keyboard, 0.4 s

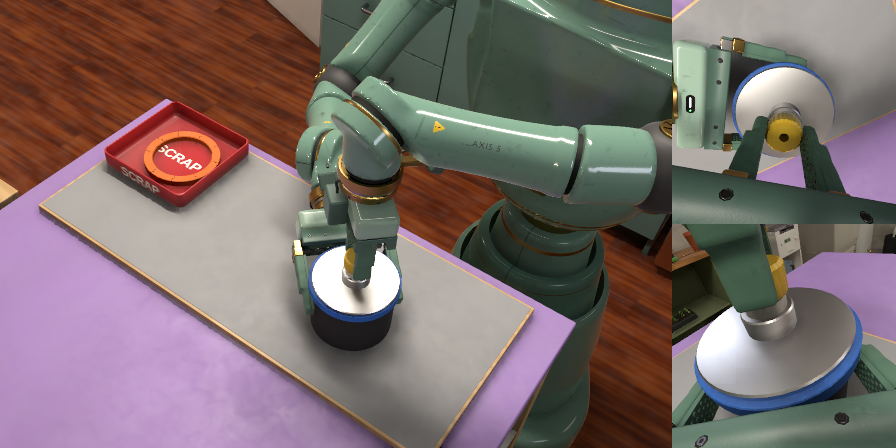R 70 793 618, 18 32 -93, -98 -1 -20, 103. L 70 712 617, -1 100 1, 19 1 -98, 33. Base. Camera 847, 4 73 68, 100 -6 0

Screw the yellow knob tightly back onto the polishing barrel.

R> x10 L> f1 s1 e48 x8
